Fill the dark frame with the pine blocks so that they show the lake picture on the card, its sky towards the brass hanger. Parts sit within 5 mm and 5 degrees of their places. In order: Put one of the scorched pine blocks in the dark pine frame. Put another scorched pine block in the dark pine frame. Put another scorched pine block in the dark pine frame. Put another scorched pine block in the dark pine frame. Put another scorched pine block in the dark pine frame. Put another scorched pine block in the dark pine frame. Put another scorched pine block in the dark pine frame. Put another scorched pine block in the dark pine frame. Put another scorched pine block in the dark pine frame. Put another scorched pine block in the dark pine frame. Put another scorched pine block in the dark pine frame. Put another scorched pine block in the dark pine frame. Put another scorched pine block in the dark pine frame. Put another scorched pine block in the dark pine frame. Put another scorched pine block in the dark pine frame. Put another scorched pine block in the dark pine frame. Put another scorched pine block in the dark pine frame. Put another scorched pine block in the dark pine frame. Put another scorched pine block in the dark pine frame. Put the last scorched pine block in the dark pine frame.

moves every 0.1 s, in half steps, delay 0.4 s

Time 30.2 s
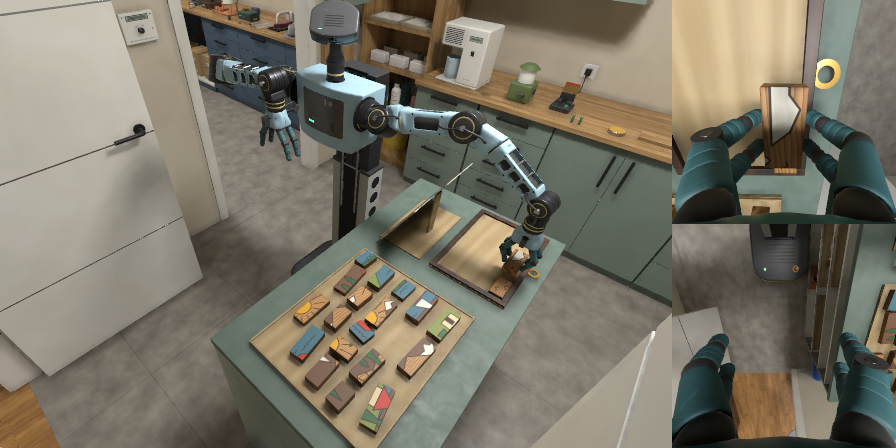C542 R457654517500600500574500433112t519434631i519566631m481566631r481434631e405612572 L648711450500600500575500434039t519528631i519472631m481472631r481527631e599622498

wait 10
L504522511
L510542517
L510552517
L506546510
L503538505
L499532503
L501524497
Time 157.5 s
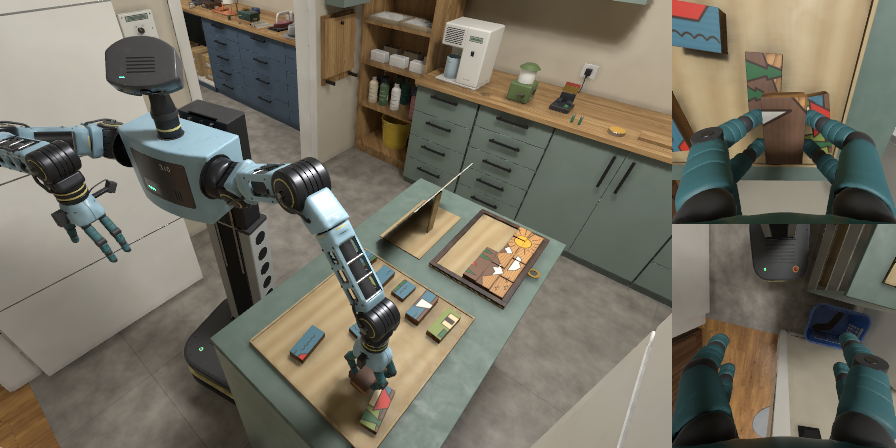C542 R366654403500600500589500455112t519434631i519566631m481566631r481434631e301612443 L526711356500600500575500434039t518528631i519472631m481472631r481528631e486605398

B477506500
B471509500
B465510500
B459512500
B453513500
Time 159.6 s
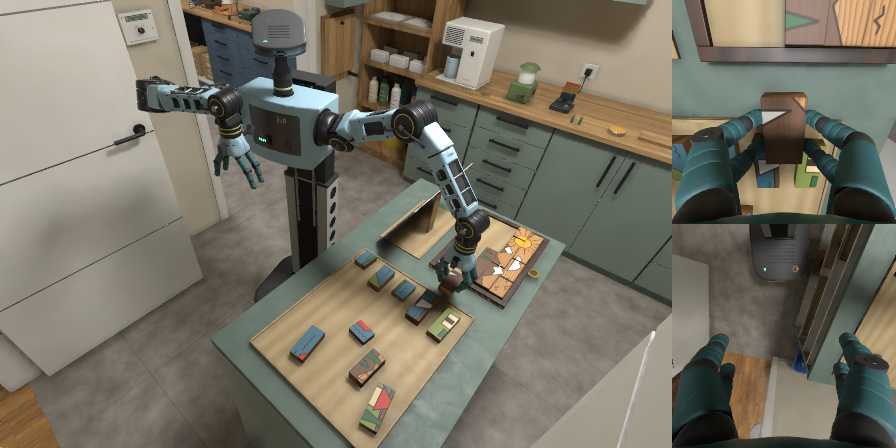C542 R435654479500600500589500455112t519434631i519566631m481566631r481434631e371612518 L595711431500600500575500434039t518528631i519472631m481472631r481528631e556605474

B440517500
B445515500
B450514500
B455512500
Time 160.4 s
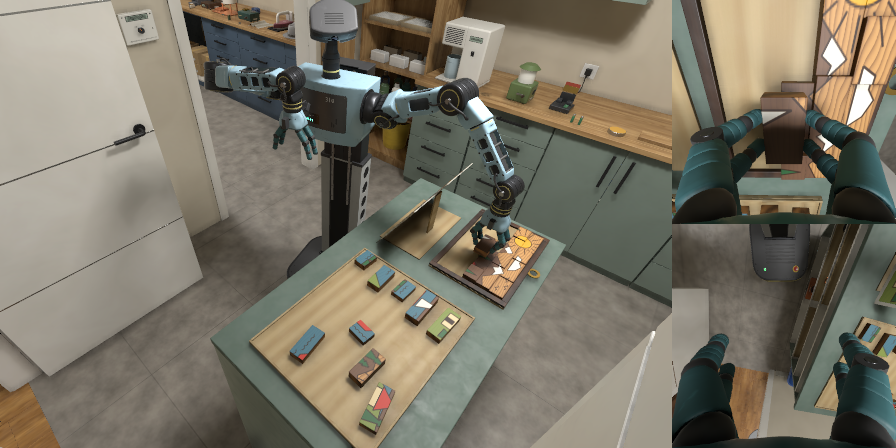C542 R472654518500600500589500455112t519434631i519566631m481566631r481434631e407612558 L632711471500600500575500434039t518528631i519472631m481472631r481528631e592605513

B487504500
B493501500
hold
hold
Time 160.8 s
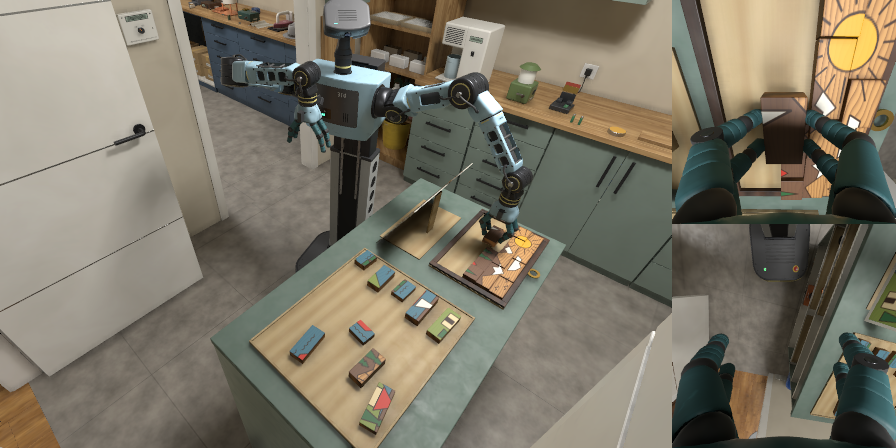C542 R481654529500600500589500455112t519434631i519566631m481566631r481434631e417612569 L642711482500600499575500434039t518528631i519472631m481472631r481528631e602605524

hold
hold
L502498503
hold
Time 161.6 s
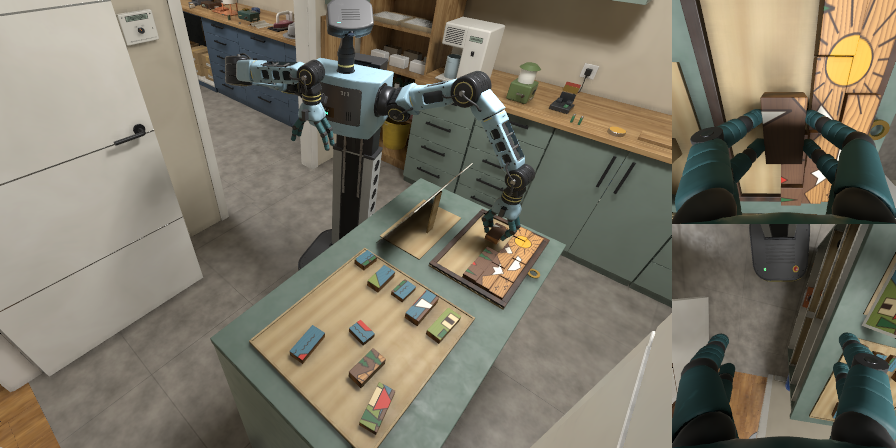C542 R484654532500600500589500455112t519434631i519566631m481566631r481434631e419612571 L644711484500600500575500434039t518528631i519472631m481472631r481528631e604605527

hold
L503508514
L508520523499502503500
L509540525
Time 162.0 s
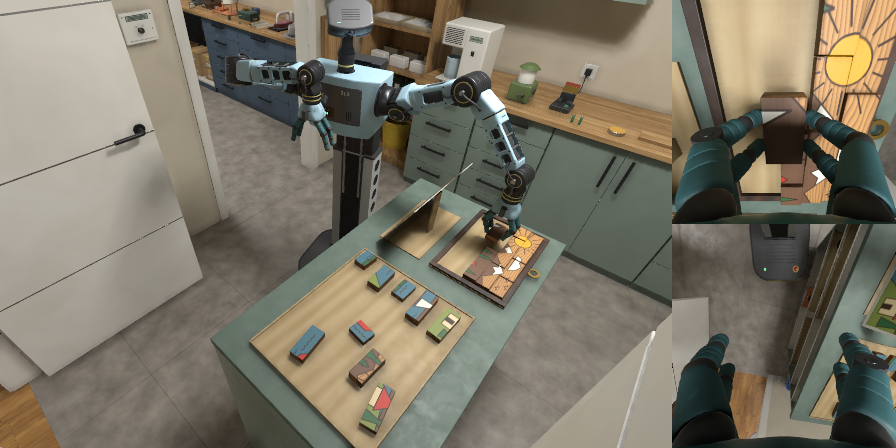C542 R484654532500600500589500455112t519434631i519566631m481566631r481434631e419612571 L644711484500600500575500434039t518528631i519472631m481472631r481528631e604605527

L507554517
L503556510
L499546503
L495530498
L491516496
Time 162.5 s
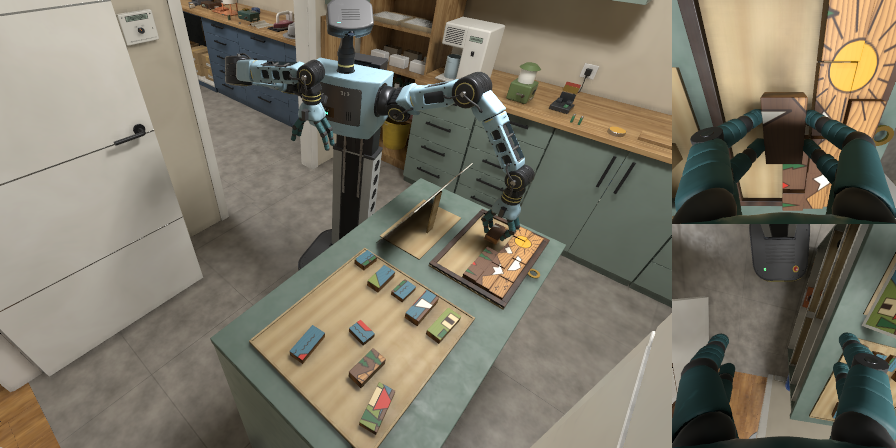C542 R483654532500600500589500455112t519434631i519566631m481566631r481434631e419612571 L645714486499600500574500433039t518528631i519472631m481472631r481528631e606607528

L492508498
hold
hold
hold
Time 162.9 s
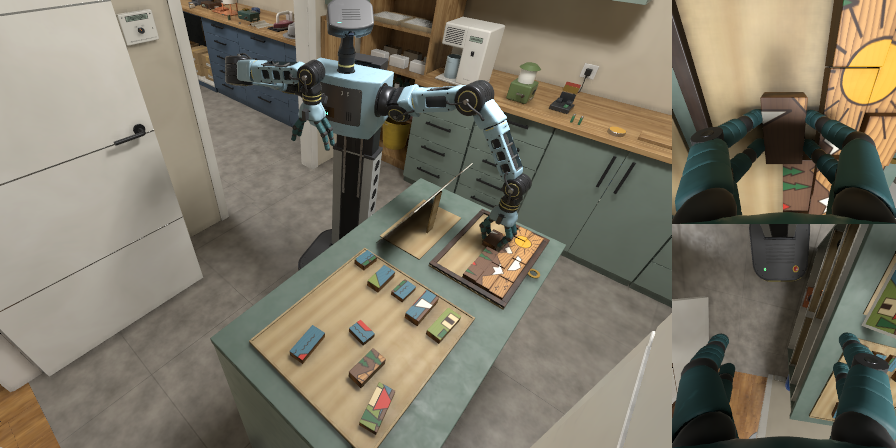C542 R484654532500600500589500455112t519434631i519566631m481566631r481434631e419612572 L645722487498600500574501433039t518528631i519472631m481472631r481528631e608612527

L497496504493500492500t500493499i500511498m500511498r500489498
L497494504487500484500t500498499i500504499m500504499r500496499
L499490503481500478500t500501500i500499500m500499500r500501500
L503490501478500478500t500503500i500497500m500497500r500503500
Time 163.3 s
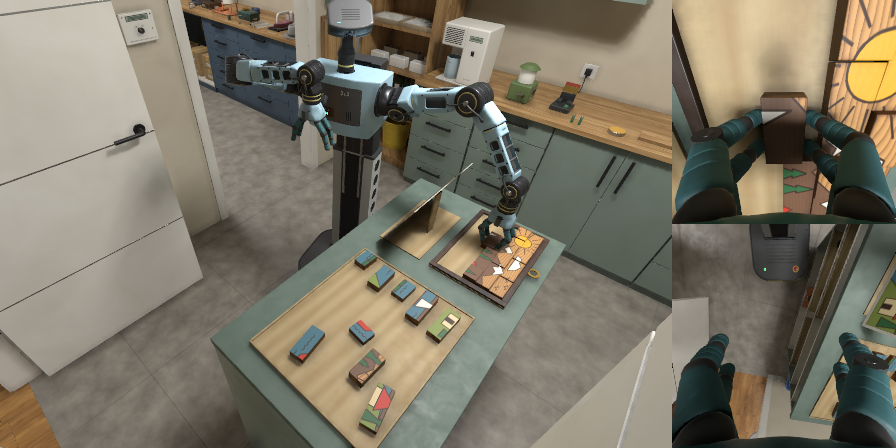C542 R484654532500600500589500455112t519434631i519566631m481566631r481434631e419612572 L644723486499600499574501433039t518528631i519472631m481472631r481528631e608613526

L510492494484500484500t500503500i500497500m500497500r500503500
L518494488
L523496483m500498500r500501500
L521498484t500501500i500499500
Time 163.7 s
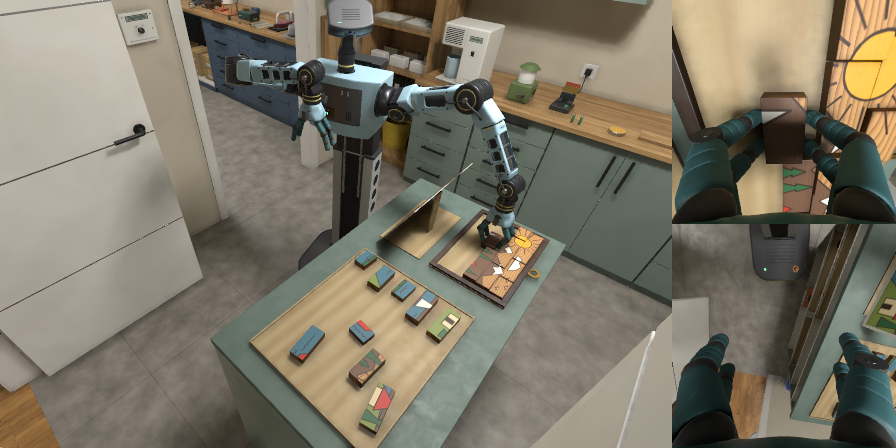C542 R484654532500600500589500455112t519434631i519566631m481566631r481434631e419612571 L644723486505600494574493433041t518529631i519471631m481471631r481529631e607610527

L515498489
hold
L500494500
L494490506
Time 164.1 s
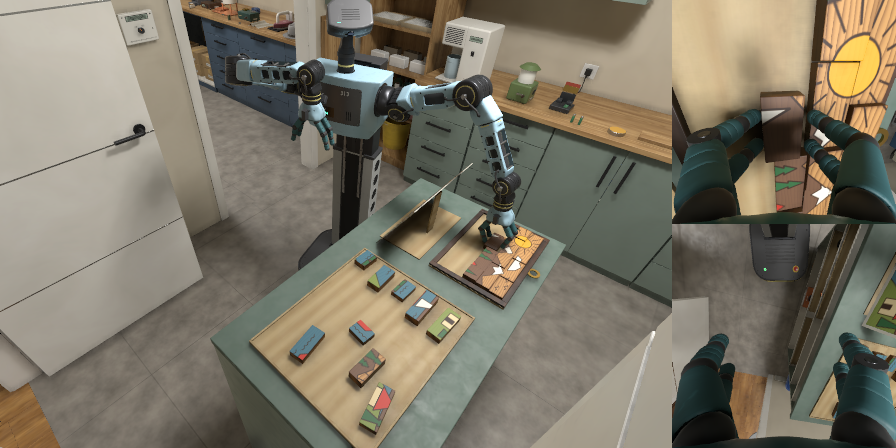C542 R484654532500600500589500455112t519434631i519566631m481566631r481434631e419612571 L647722484512599488573483434047t518531631i519468631m481469631r481531631e606609527

L491478509
L488466507r500501500
L475456496
L453454478504502503500
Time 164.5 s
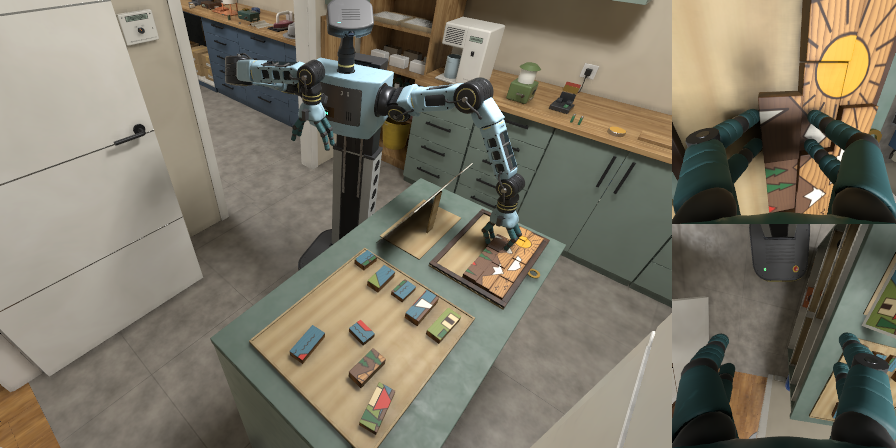C542 R484654532500600500589500455112t519434631i519566631m481566631r481434631e419612572 L649722483512599488573483434048t518532631i519467631m481468631r481531631e607610527

L418464452508504507500
L387478428513506511500
L364490413516506516500
L358496410517506518500e436526439
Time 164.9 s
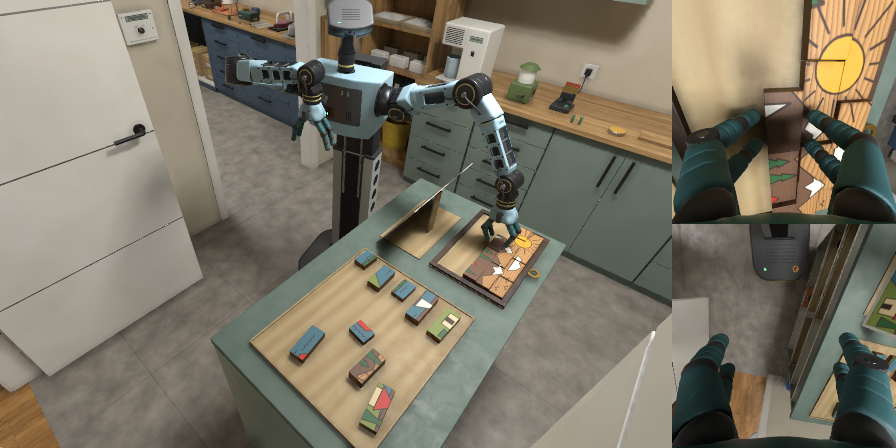C542 R484654532500600500589500455112t519434631i519566631m481566631r481434631e419612571 L647718483512598487573483434048t518532631i519467631m481468631r481532631e605606528

L374498422515506515500e447528450
L398498440511504512500e464526465
L435498465e486518483
hold
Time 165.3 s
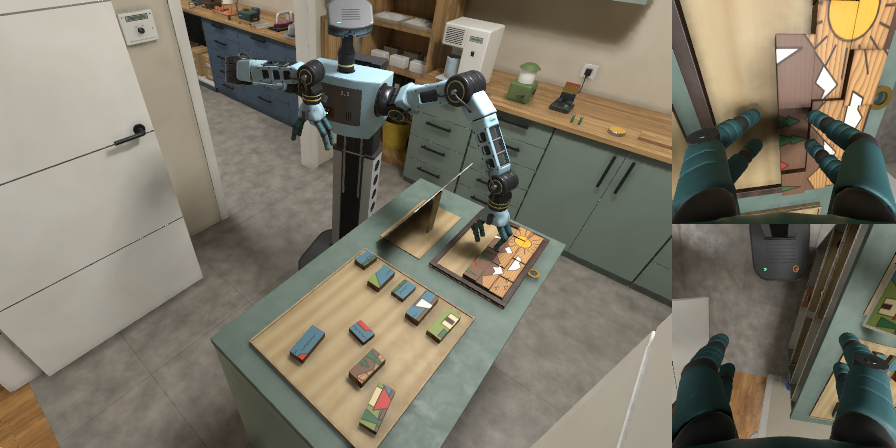C542 R484654532500600500589500455112t519434631i519566631m481566631r481434631e419612571 L632713473508599493572489432048t518532631i519467631m481468631r481532631e597604522

hold
hold
L498498501
hold
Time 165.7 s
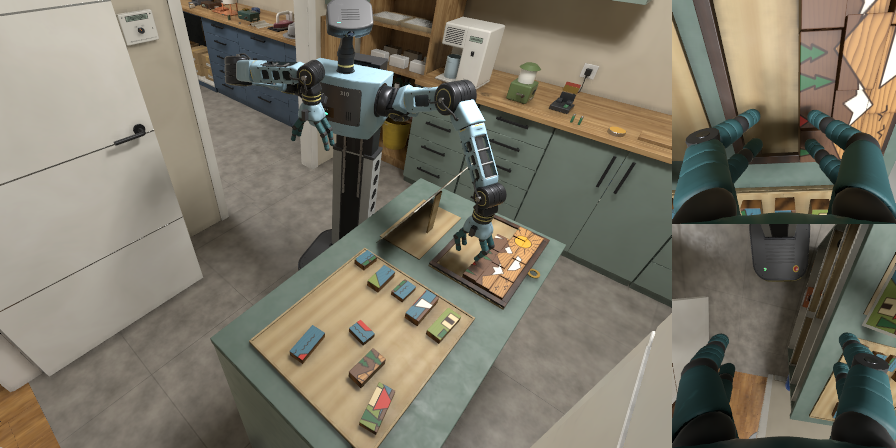C542 R483654532500600500589500455112t519434631i519566631m481566631r481434631e419612571 L615714462501600500571499430048t518532631i519467631m481468631r481532631e590608515

hold
B503499500
B508498500
B515496500
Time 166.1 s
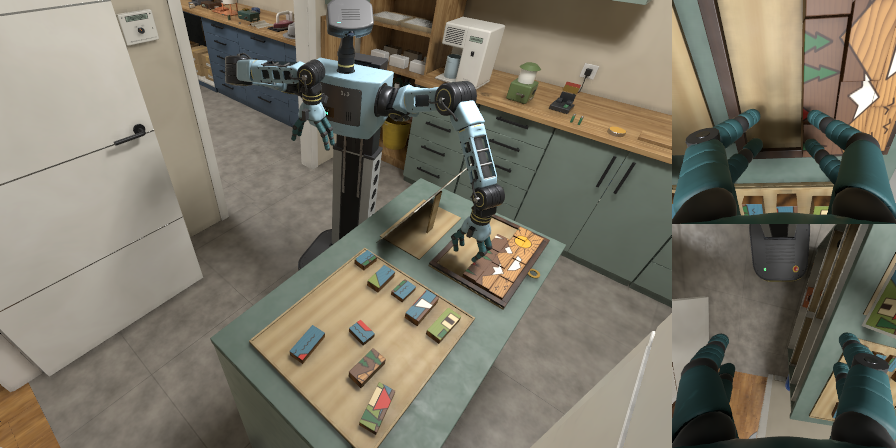C542 R484654532500600500589500455112t519434631i519566631m481566631r481434631e419612571 L613713462500600500571500430048t518532631i519467631m481468631r481532631e590608515

B521494500
B527493500
B532491500
B537490501
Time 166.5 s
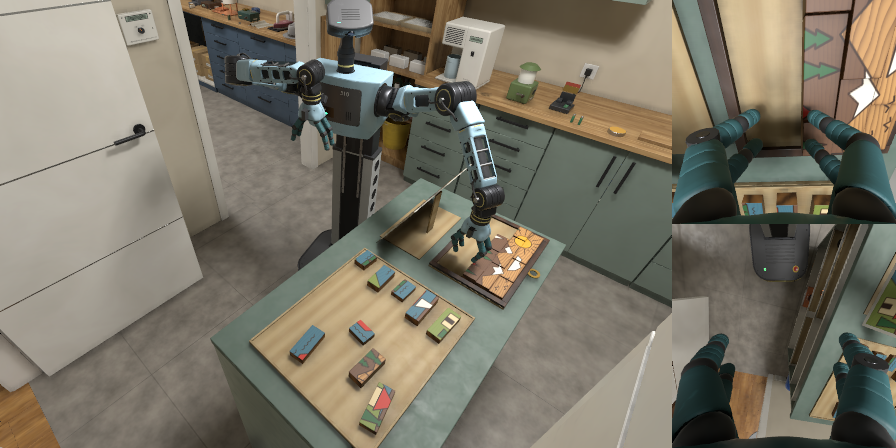C542 R483654531500600500589500455112t519434631i519566631m481566631r481434631e418612570 L613713461500600500571500430048t518532631i519467631m481468631r481532631e589608514

B542488501
B546488500
B550486500
B554485500
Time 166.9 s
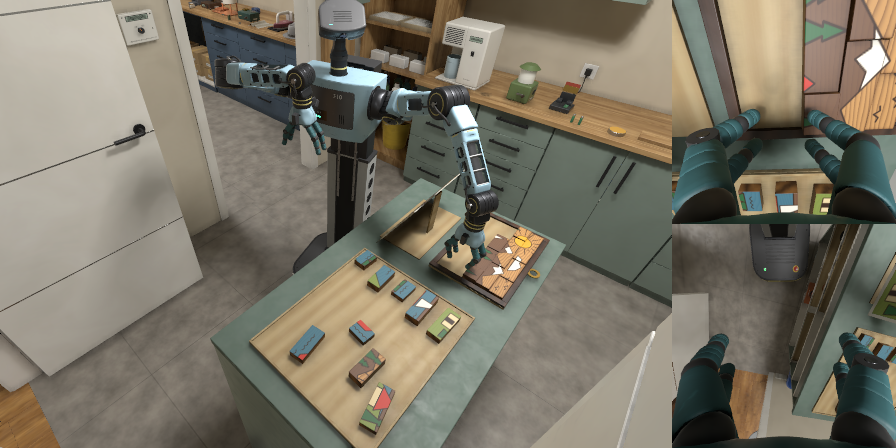C542 R475654523500600500589500455112t519434631i519566631m481566631r481434631e411612563 L605713453500600500571500429048t518532631i519467631m481468631r481532631e582608506

B557484501
B560484500
B561484500
B562483500
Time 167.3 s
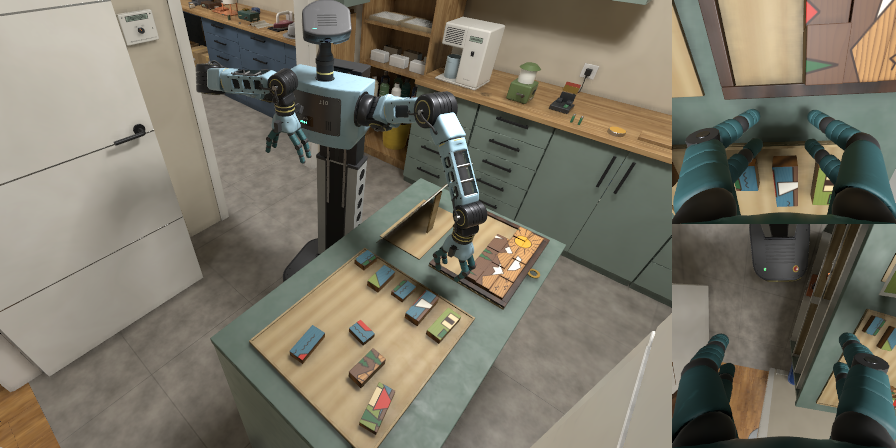C542 R463654509500600500589500455112t519434631i519566631m481566631r481434631e398612548 L593713439500600500571500430048t518532631i519467631m481468631r481532631e569608492

B562483501
B563483501
B562483501
B560484500
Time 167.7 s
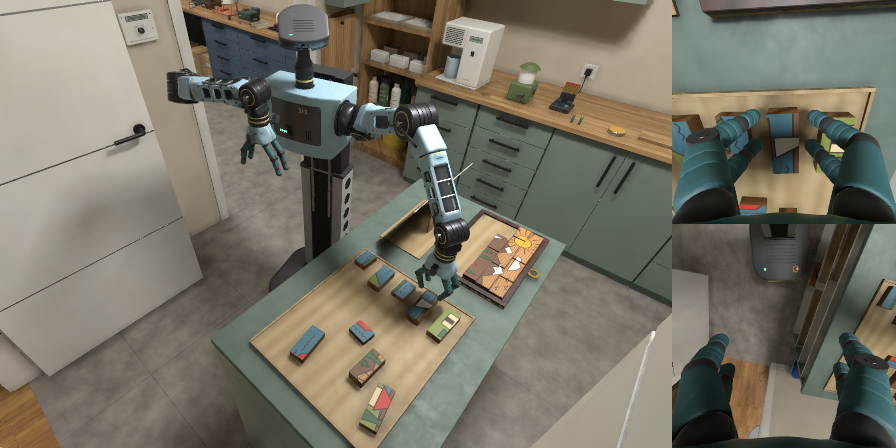C542 R446654490500600500589500455112t519434631i519566631m481566631r481434631e382612530 L576713420500600500571500430048t518532631i519467631m481468631r481532631e553608474

B558484500
B555485500
B552486501
B548487501
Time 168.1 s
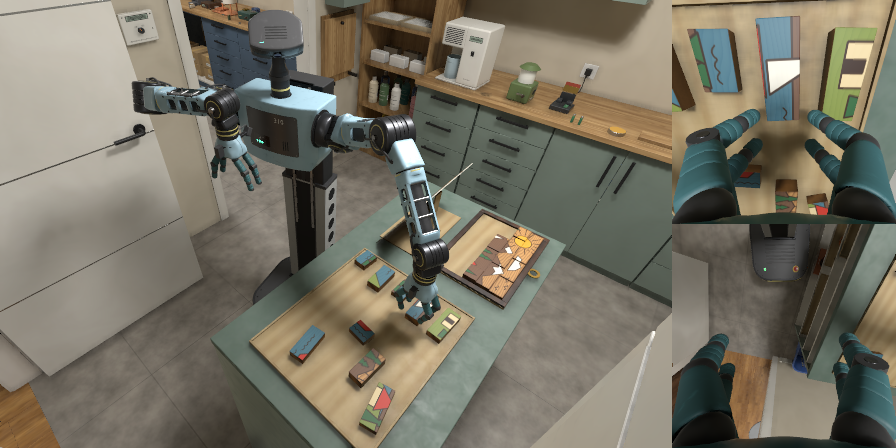C542 R429654471500600500589500455112t519434631i519566631m481566631r481434631e364612510 L559713401500600500571500430048t518532631i519467631m481468631r481532631e535608455

B545488500
B540489500
B535491500
B529492500
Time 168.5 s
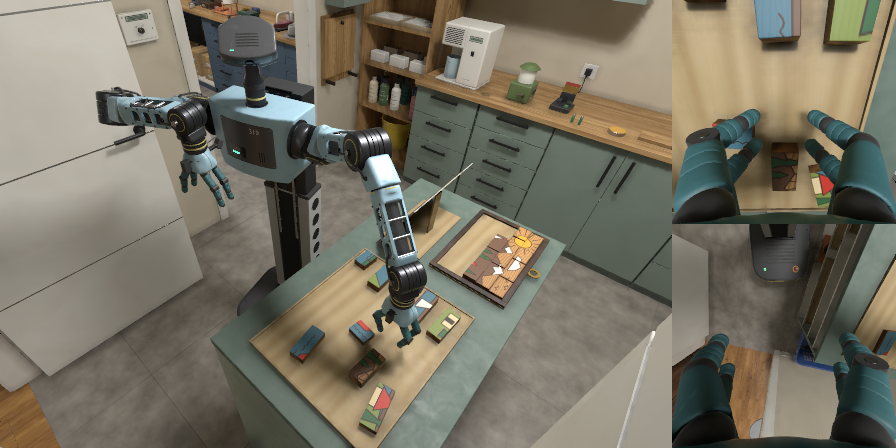C542 R413654453500600500589500455112t519434631i519566631m481566631r481434631e349612492 L543713383500600500571500430048t518532631i519467631m481468631r481532631e520608437

B523493500
B517495500
B511497500
hold
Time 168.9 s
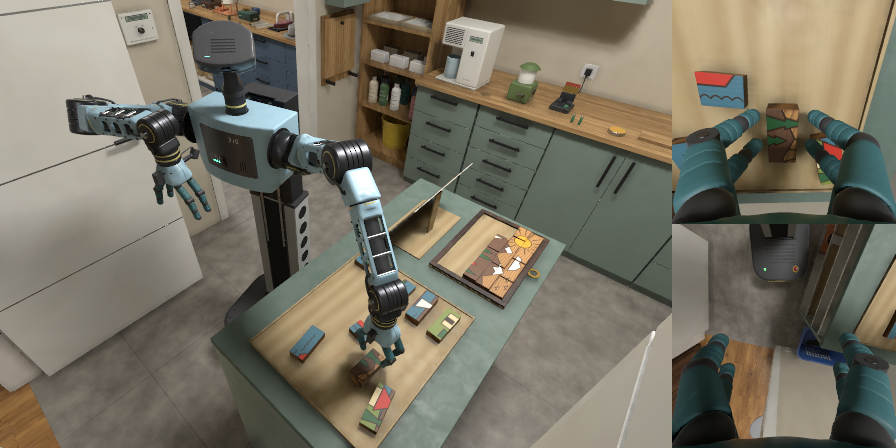C542 R401654440500600500589500455112t519434631i519566631m481566631r481434631e337612479 L532714370500600500571500430048t518532631i519467631m481468631r481532631e508608424

hold
hold
hold
hold
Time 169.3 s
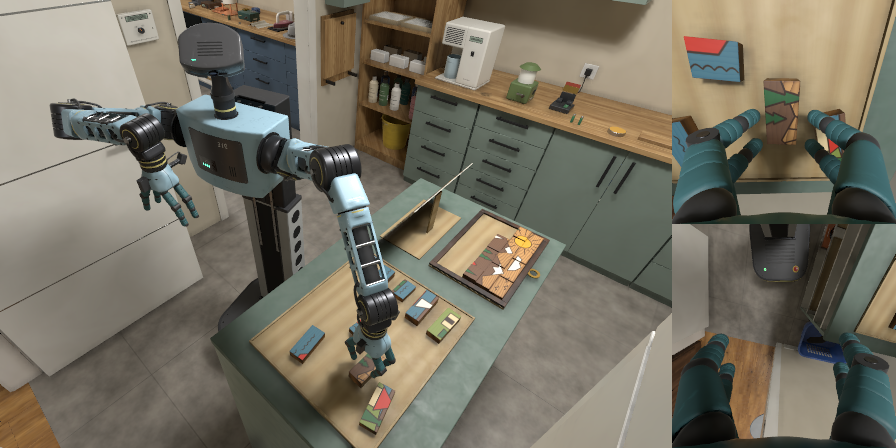C542 R396654434500600500589500455112t519434631i519566631m481566631r481434631e332612473 L526713365500600500571500430048t518532631i519467631m481468631r481532631e503608418

hold
L500524509t500502500i500498500m500498500r500502500
L504548516
L505556518
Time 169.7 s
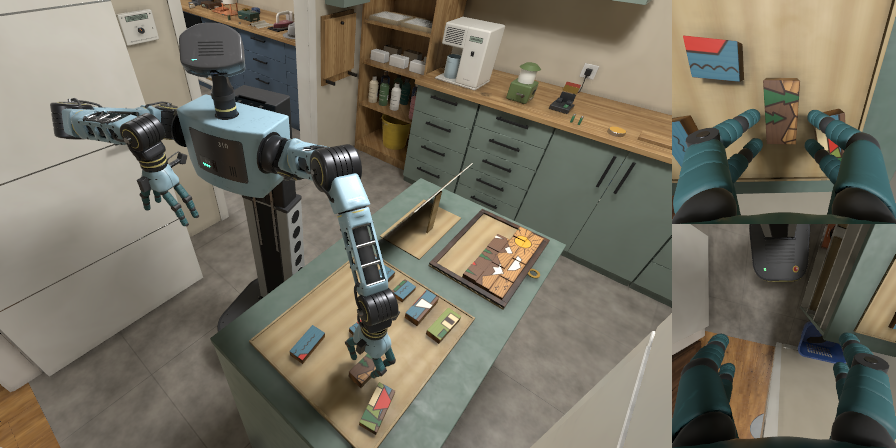C542 R396654434500600500589500455112t519434631i519566631m481566631r481434631e332612473 L527713365500600500571500430048t518532631i519467631m481468631r481532631e503608418

L505544513
L501524506
hold
hold
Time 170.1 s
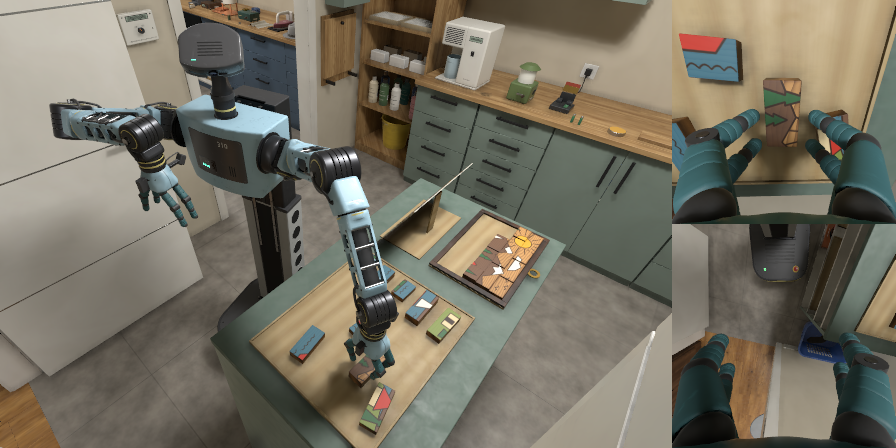C542 R396654434500600500589500455112t519434631i519566631m481566631r481434631e332612473 L526716365500600500571500430051t518533631i519466631m481467631r481533631e503610418

hold
hold
hold
L499500503t500495500i500505500m500505500r500495500
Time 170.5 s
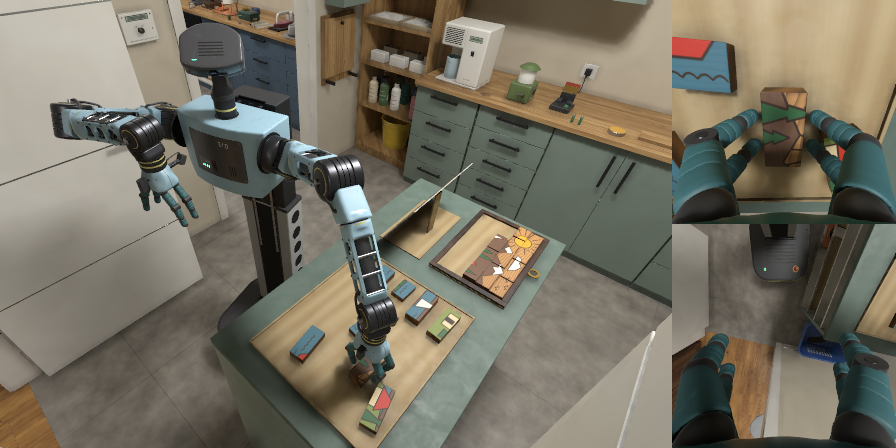C542 R396654434500600500589500455112t519434631i519566631m481566631r481434631e331612473 L527722366500600500571500430052t518534631i519466631m481466631r481534631e505613417

hold
Lt500495500i500505500m500505500
L497496504t500496500i500505500m500505500r500496500
L497492504t500496500i500505500m500505500r500496500
L499484503t500500501i500501500m500501500r500500501
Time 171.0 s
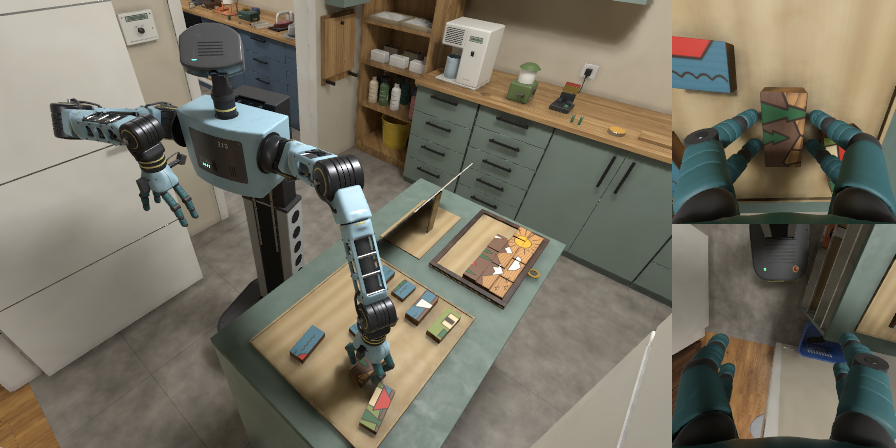C542 R396654434500600500589500455112t519434631i519566631m481566631r481434631e332612473 L527722366500600500571500430050t518533631i519466631m481467631r481533631e505613417

L499464503t500497500i500506499m500506499r500495500
L505444509t500492498i500512497m500512497r500488497
L532432528t500489497i500516496m500516496r500484496
L565432555500498500500i500515496m500515496
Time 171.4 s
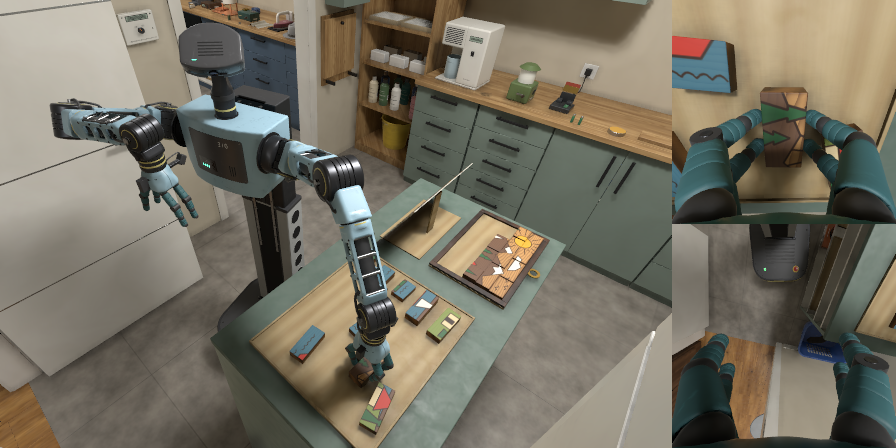C542 R396654434500600500589500455112t519434631i519566631m481566631r481434631e332612473 L527722366500600500571500430041t518528631i519471631m481471631r481529631e505613417

L598450581500496500500
L618470597500494500500t500491498
L625490602502492499500
L623498601502492499500e551504542
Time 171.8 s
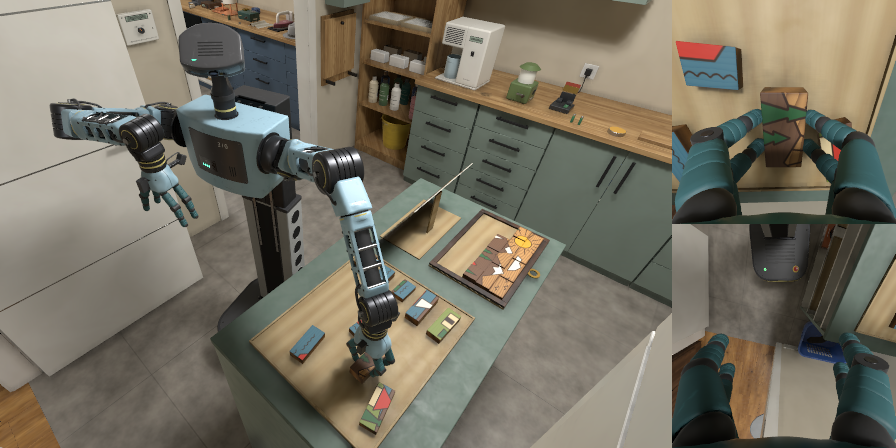C542 R396654434500600500589500455112t519434631i519566631m481566631r481434631e332612473 L528716367500600500571500430039t518527631i519472631m481472631r481528631e505608419

L603502587
L579500568502496499500
L548498544
L525498525
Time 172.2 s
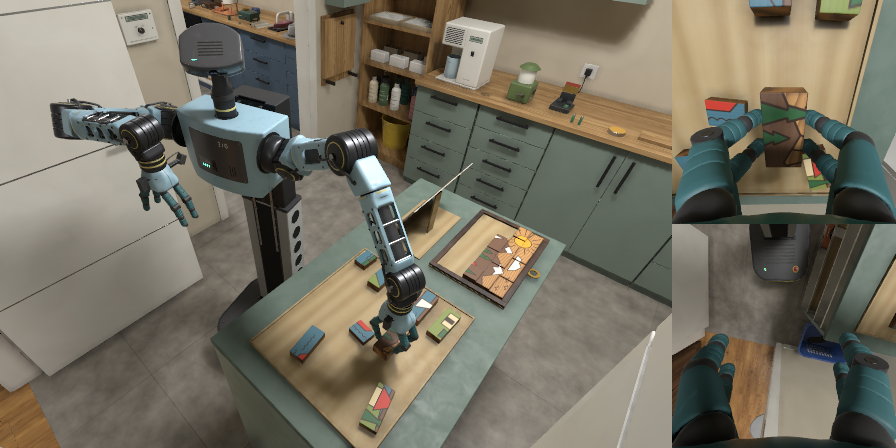C542 R396654434500600500589500455112t519434631i519566631m481566631r481434631e332612473 L545709380500600499573500432039t518527631i519472631m481472631r481528631e513603428

hold
hold
hold
hold
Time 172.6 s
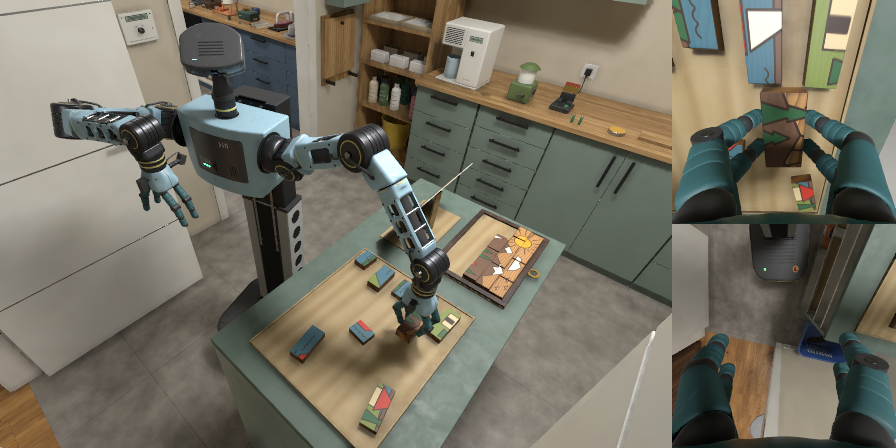C542 R396654434500600500589500455112t519434631i519566631m481566631r481434631e331612473 L559710391499600500575500434039t518527631i519472631m481472631r481528631e519604433

B498500500
B494502500
B487504500
B479506499
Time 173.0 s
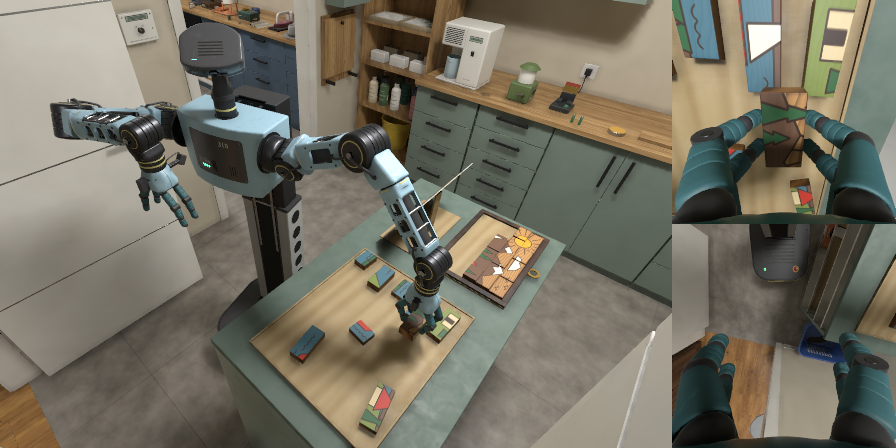C542 R396654434500600500589500455112t519434631i519566631m481566631r481434631e331612473 L560710392500600500575500434039t518527631i519472631m481472631r481528631e519604433

B471508499
B463510499
B457512499
B451513499
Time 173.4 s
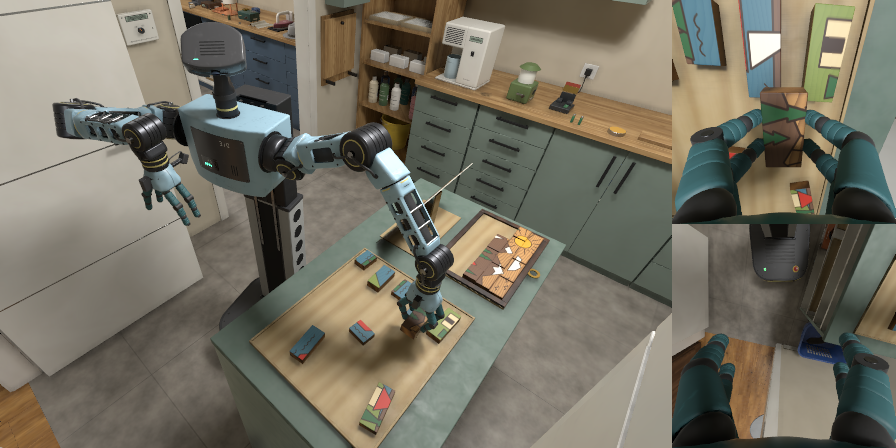C542 R398654436500600500589500455112t519434631i519566631m481566631r481434631e333612475 L562710395500600501575500434039t518527631i519472631m481472631r481528631e521604435

B446514499
B441516499
B437518499
B433519499
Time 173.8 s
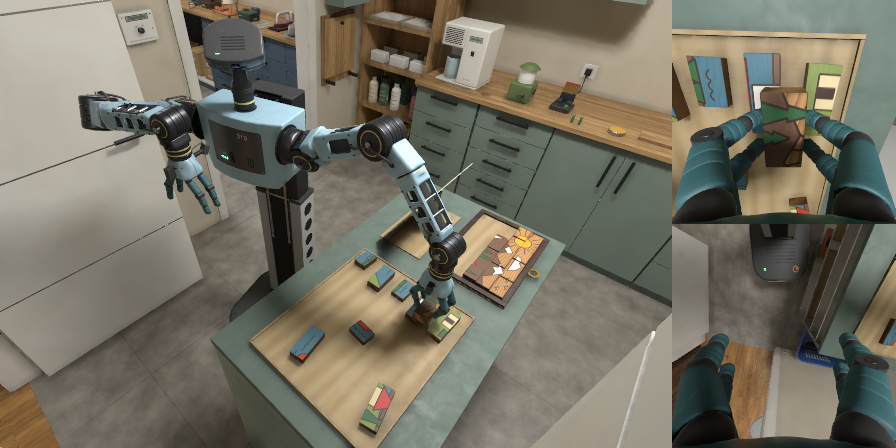C542 R409654449500600500589500455112t519434631i519566631m481566631r481434631e343612486 L573710407500600500575500434039t518527631i519472631m481472631r481528631e530604446

B430519498
B427519498
B426520498
B426520499
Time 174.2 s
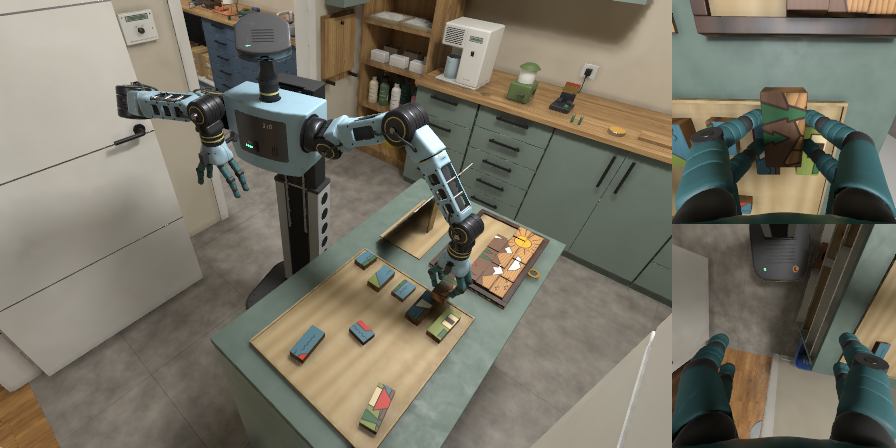C542 R426654468500600500589500455112t519434631i519566631m481566631r481434631e359612505 L589710425500600500575500434039t518527631i519472631m481472631r481528631e546604464

B426520499
B427520499
B429520498
B432519498
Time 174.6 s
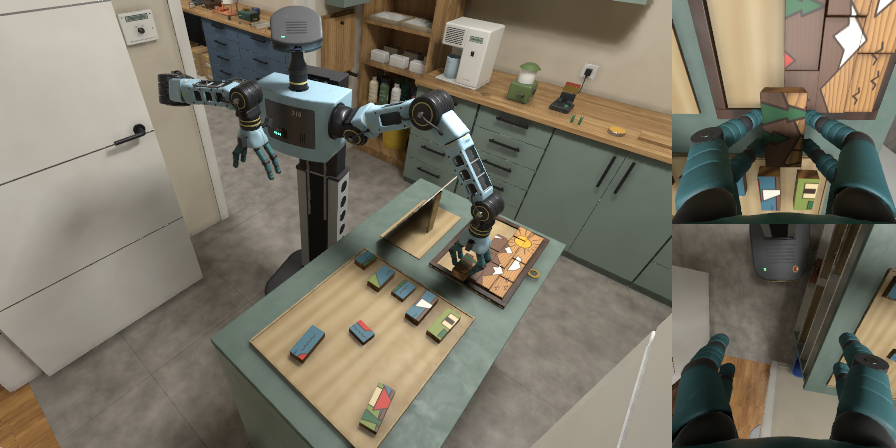C542 R446654491500600500589500454112t519434631i519566631m481566631r481434631e379612528 L609710447500600500574500433039t518527631i519472631m481472631r481528631e566604486

B435518498
B439516499
B444515499
B449514499
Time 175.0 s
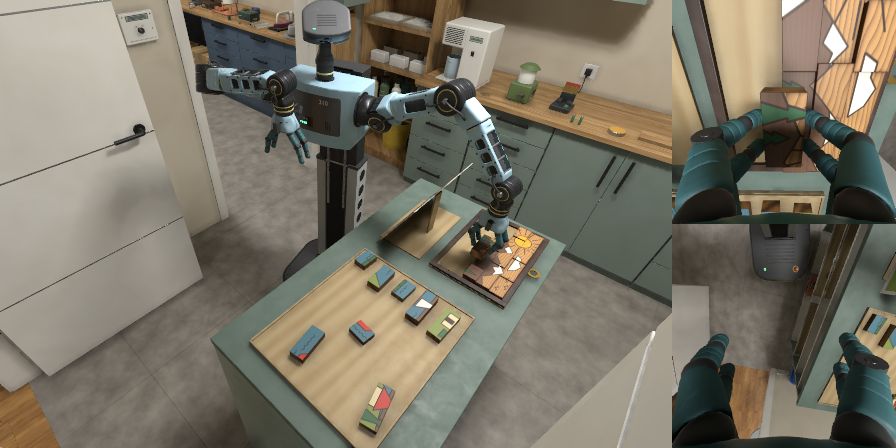C542 R467654513500600500589500454112t519434631i519566631m481566631r481434631e400612551 L630710469500600500574500433039t518527631i519472631m481472631r481528631e587604508

B455513499
B462510499
B469508499
B476507499
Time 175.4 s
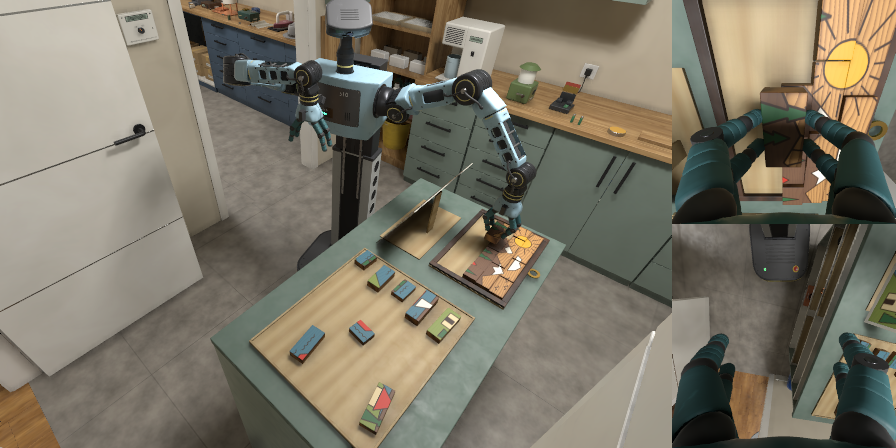C542 R483654532500600500588500453112t519434631i519566631m481566631r481434631e417612570 L646710487500600500574500433039t518527631i519472631m481472631r481528631e604604527

B483505500
B491502500
hold
hold
